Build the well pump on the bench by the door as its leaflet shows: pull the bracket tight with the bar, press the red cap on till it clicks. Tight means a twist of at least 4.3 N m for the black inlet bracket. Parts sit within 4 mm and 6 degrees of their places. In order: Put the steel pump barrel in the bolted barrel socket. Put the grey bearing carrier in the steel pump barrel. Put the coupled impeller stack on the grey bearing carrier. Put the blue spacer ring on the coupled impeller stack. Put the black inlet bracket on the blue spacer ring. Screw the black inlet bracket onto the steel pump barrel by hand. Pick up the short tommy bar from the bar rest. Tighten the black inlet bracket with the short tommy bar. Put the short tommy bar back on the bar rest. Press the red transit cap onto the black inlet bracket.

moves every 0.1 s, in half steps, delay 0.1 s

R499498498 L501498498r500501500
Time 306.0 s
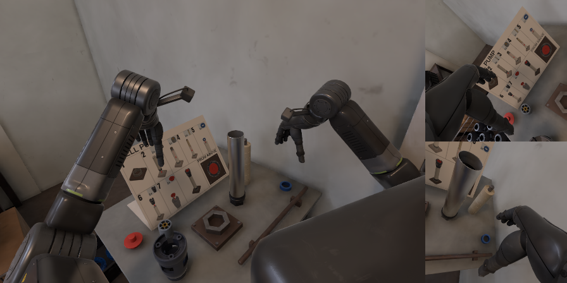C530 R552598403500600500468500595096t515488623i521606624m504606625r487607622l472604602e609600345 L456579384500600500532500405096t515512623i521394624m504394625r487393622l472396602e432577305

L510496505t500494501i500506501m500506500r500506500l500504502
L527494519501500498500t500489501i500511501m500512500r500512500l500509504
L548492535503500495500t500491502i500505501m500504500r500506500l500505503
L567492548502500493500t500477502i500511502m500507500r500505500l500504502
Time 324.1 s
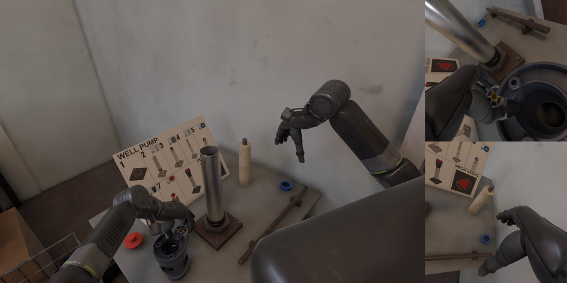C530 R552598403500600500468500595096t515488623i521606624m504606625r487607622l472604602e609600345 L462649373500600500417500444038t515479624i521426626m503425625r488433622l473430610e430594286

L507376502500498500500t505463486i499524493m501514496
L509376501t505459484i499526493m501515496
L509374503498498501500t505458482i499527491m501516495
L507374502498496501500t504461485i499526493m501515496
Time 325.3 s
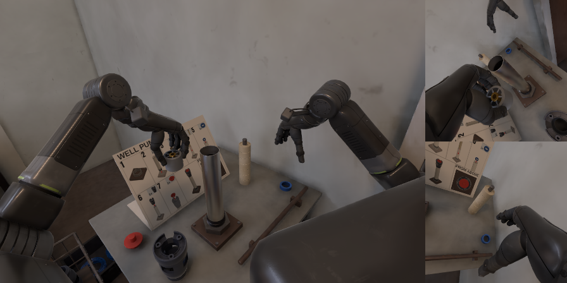C530 R552598403500600500468500595096t515488623i521606624m504606625r487607622l472604602e609600345 L468577376500600500421500438038t515479624i522426626m504425626r488434622l473431610e422565299

L585426539500484500500i498520495
L592460541500482500500
L587500538500478500500
L565530528502480499500t503467489i499521494m501513496
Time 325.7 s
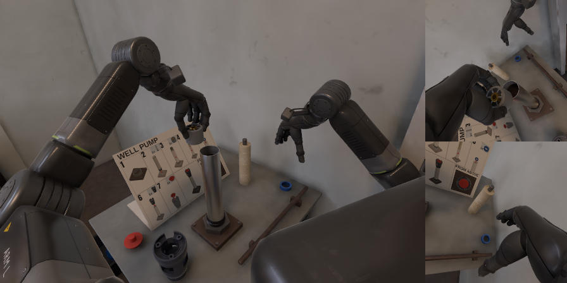C530 R553598403500600500468500595096t515488623i521606624m504606625r487607622l472604602e609600345 L484565384500600499428499430038t515479624i521426626m503426625r488434622l473431610e430557311

L536544514502486499500t504463487i499524493m501514496
L511536503t504459484i500526492m501515495
L501520498t505457483i500527492m501516495
hold
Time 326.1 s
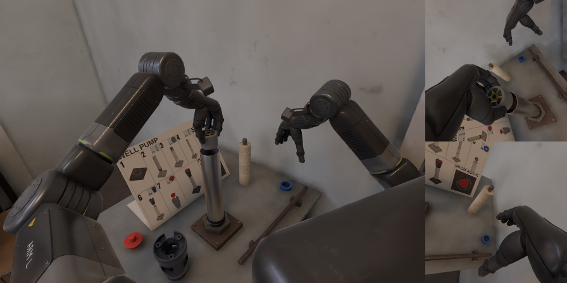C530 R553598403500600500468500595096t515488623i521606624m504606625r487607622l472604602e609600345 L491572387500600500434500424038t515479624i522426626m503426625r488434622l473431610e435560314

Lt505458483
hold
L499498498
L498502499
L498506499498500501500
L498508499
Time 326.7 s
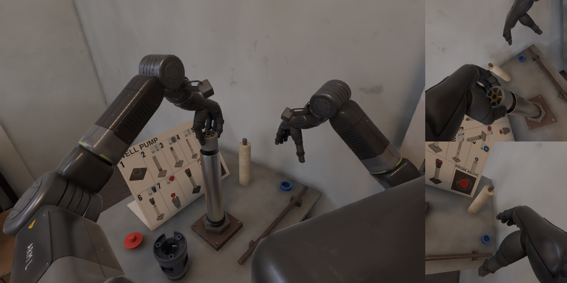C530 R553598403500600500468500595096t515488623i521606624m504606625r487607622l472604602e609600345 L491573387500600500434500425038t515479624i522426626m503426626r488434622l473431610e434561314

L499508498
L499508498
L499508498
L499508498
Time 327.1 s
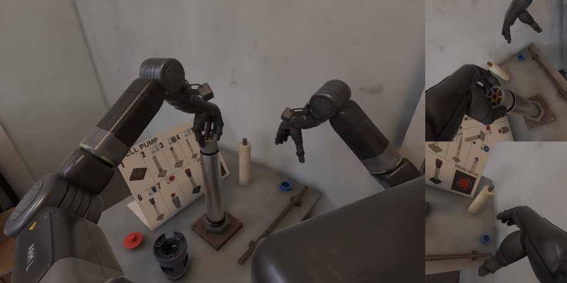C530 R553598403500600500468500595096t515488623i521606624m504606625r487607622l472604602e609600345 L491575387500600499434499425038t515479624i522426626m503426626r488434622l473431610e435562314

L499510498
L499510498
L499508498
L501508496
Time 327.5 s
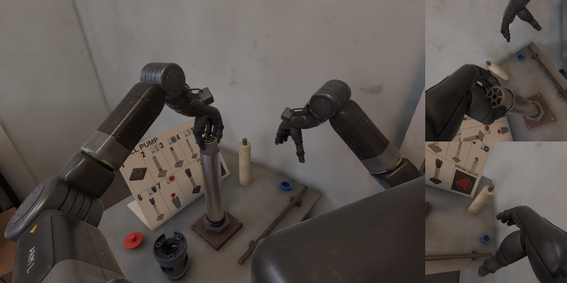C530 R553598403500600500468500595096t515488623i521606624m504606625r487607622l472604602e609600345 L491578387500600499434499425038t515479624i522426626m503426626r488434622l473431610e435563313

L501508496
L499508498
L499508498
L499510498
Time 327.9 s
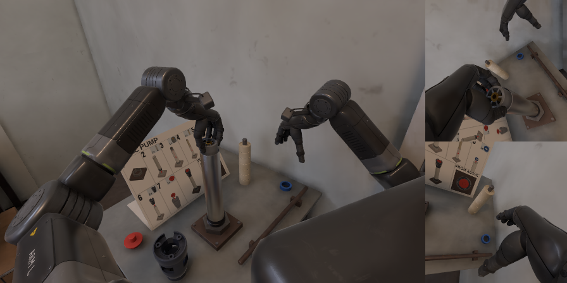C530 R553598403500600500468500595096t515488623i521606624m504606625r487607622l472604602e609600345 L491580387500600499434499425038t515479624i522426626m503426626r488434622l473431610e434564313

L501508498
L499498498
hold
hold
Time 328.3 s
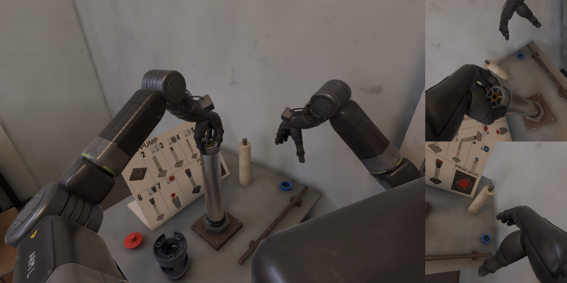C530 R553598403500600500468500595096t515488623i521606624m504606625r487607622l472604602e609600345 L491581387500600499434499425038t515479624i522426626m503426625r488434622l473431610e434565312

L501498498
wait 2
Rt500501501i500499501m500498500r500498500l500499501 L501496496t505463487i498523494m501514496
Rt500507501i500493501m500493500r500493500l500495503 Lt502484496i499510498m501506498
Rt500511501i500488501m500488500r500488500l500492504 L499496498t500501500i501500500m500499500
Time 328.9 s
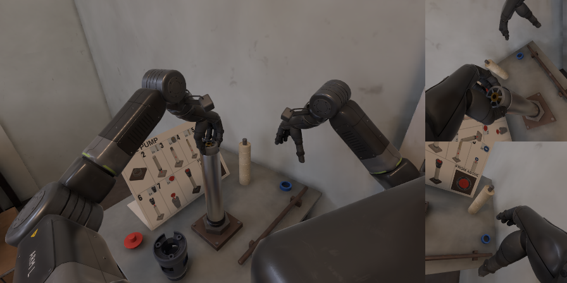C530 R552598403500600500468500595096t515488623i521605624m504606625r487606622l472604602e609600345 L491581387500600499434499425038t515479624i522426626m504426625r488434622l473431610e434565313

Rt500515501i500486501m500488500r500488500l500492504 Li501499500r500499500l500499500
Rt500512500i500489500m500488500r500489500l501492504 Lt500501500i500498500m500498500r500497500l500497500
Rt500511501i500495500m500497500r500494500 Lt500501500i500498500m500498500r500496500l500496500
Rt500502500i500501500m500499500r500499500l501500500 Lt500504500i500496500m500496500r500494500l500494500
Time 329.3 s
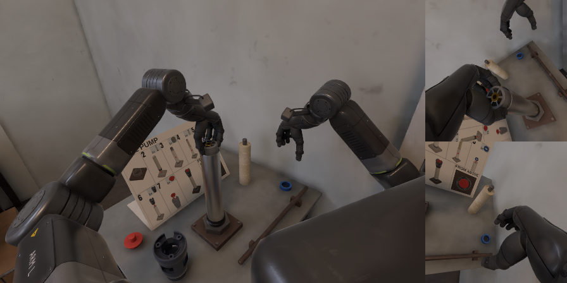C530 R553598403500600500468500595072t515504624i521589626m504592625r488592622l472595607e609600345 L491580387500600499434499425043t515482624i523424626m504424626r488433622l473430610e434565313

Rt500505500i500498500m500499500r500498500l500499501 L499492498t500509500i499492500m500492500r500485500l500486500
Rt500498500i500499500m500497500 L496470499500498500500t500507500i499495500m500494500r500488500
Rt500498500 L489442504502494499500t500504500m500498500r500491499
L467422514506482498500
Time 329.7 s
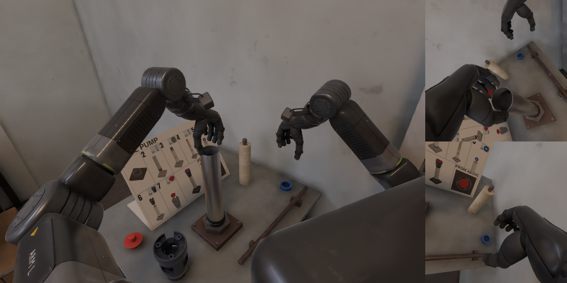C530 R552598403500600500468500595064t515509625i521587626m504589625r488588622l473591609e609600345 L491578387500600499435499424057t515489624i522417626m504416626r488420622l472417610e434563313

L447416525510470497500t500499500r500499500
L432424525511462496500t500499500
L429434520511462496500
L426442516511460496500
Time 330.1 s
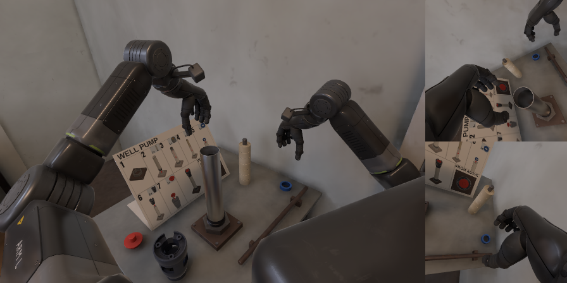C530 R553598403500600500468500595066t515506625i521587626m504588625r488588622l473590609e609600345 L482563392501600504449504414057t515489624i522417626m504417626r488417622l472415610e432556313

L427446516511460496500
L430450524511462496500
L436452530511464496500
L449462530510470497500
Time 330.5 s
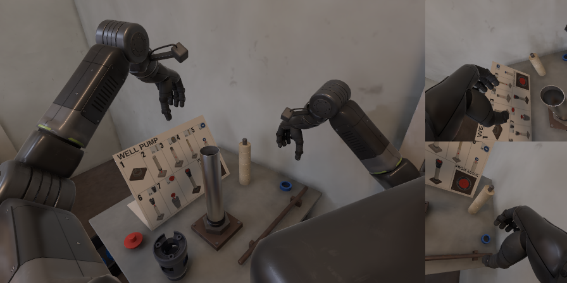C530 R552598403500600500468500595066t515506625i521587626m504588625r488588622l473590609e609600345 L468553396502599512473512404056t515489624i522417626m504417626r488417622l472415610e429551311

L463472524508478498500
L481484512
hold
hold
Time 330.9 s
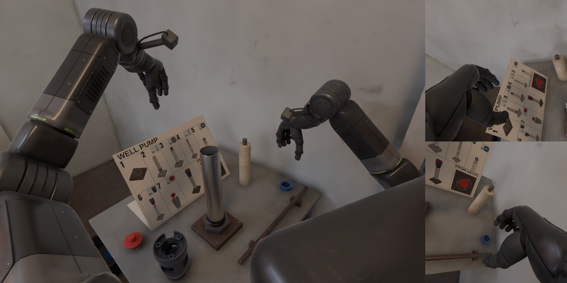C530 R552598403500600500468500595066t515506625i521587626m504588625r488588622l473590609e609600345 L459547402502599517489517402056t515489624i522417626m504417626r488417622l472415610e429548311

L501498498
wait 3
R501496496
hold
hold
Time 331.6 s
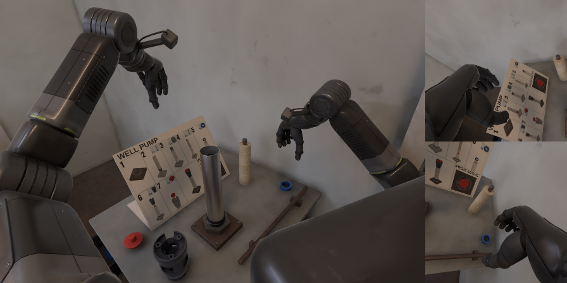C530 R552598402500600500468500595066t515506625i521587626m504588625r488588622l473590609e609600345 L459547402502598517489517402056t515489624i522417626m504417626r488417622l472415610e429548311

hold
B499501501
B495505511
B488513528
B480520544
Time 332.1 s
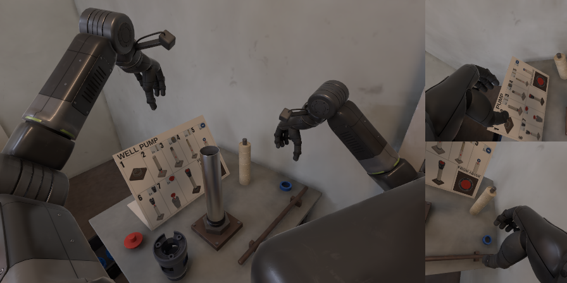C530 R549598402500600499466500594066t515506625i521587626m504588625r488588622l473590609e608600345 L456548399501599517491517402056t515489624i522417626m504417626r488417622l472415610e428548309

B476524552
B478523549
B484518537
B492509518
